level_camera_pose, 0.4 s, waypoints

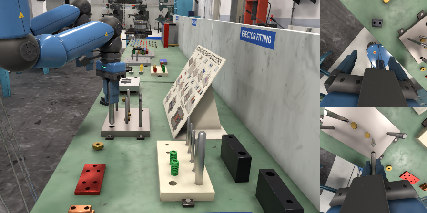R -153 275 924, 0 100 0, 73 0 -68, 18. L -305 216 1195, 0 100 0, 60 0 -80, 94. Base. Camera 398, 1 31 95, 100 -2 0
R462569481500600500573500432018 L424554549500600500560500420094 B500500500

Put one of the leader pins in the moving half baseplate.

R461571481500600500573500432000
